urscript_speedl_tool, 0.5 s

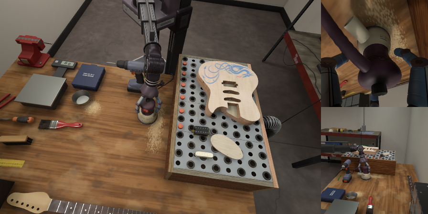R -20 751 463, -14 96 -26, 28 -22 -94, 102, tips 0 -59 147, 51 29 147, -51 30 147. Camera 855, 6 85 52, 100 -7 0

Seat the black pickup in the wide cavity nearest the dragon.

speedl(in_tool([-0.019, 0.020, -0.090, -0.02, -0.02, 0.00]), a=5)
rq_move(72)
set_thumb([0.000, 0.000, 0.000])
set_index([0.000, 0.000, 0.000])
set_middle([0.000, 0.000, 0.000])
